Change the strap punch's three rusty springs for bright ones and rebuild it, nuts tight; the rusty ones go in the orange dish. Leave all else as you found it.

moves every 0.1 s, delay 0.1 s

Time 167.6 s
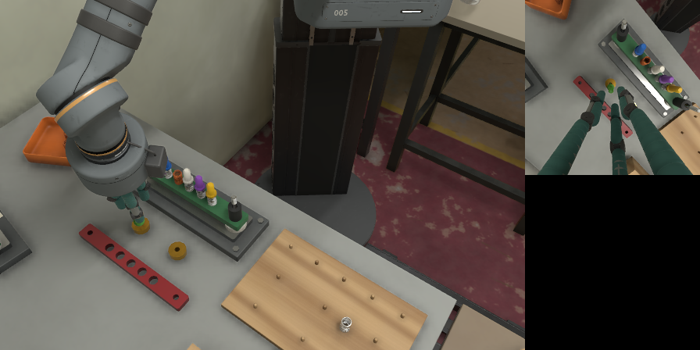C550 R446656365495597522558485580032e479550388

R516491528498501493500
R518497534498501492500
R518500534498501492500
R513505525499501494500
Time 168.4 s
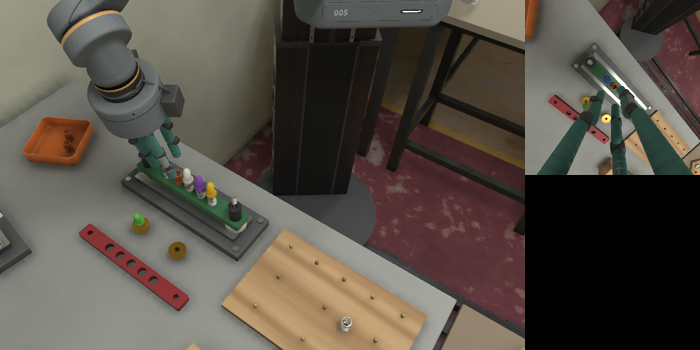C550 R457652383512598517557480580032e477537401

hold
R500507501
R501515503
R502520504
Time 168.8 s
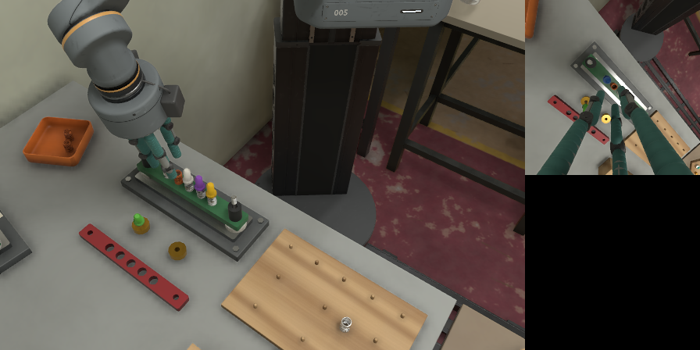C550 R457652384512598517557480580032e476538401

R503522504
R503518504
R502512502
R501509501
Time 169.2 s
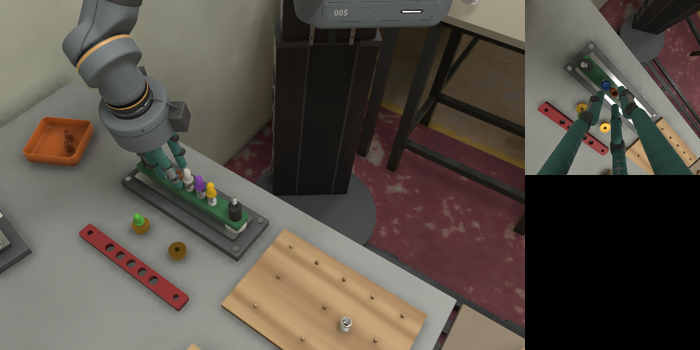C550 R458662385512598517557479579032e474542398

R501508501500500500490
R501504501
R501501501
hold
